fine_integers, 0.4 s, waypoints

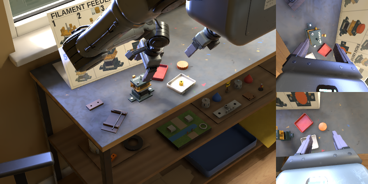R 389 -215 125, 53 5 -85, 9 -100 0, 67. L 419 16 127, 42 0 -91, 87 -27 40, 82. Base. Camera -629 799 1148, 61 -44 -66, -60 -80 -2
38914,-21525,12494,-29921,-1340,-8670,6748,41858,1607,12742,22653,17111,5053,8226,0,0,0

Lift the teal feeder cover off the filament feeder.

38929,-21525,12517,-29923,-1341,-8662,6748,42221,2041,12889,28362,6756,7989,8225,-6,14,-1
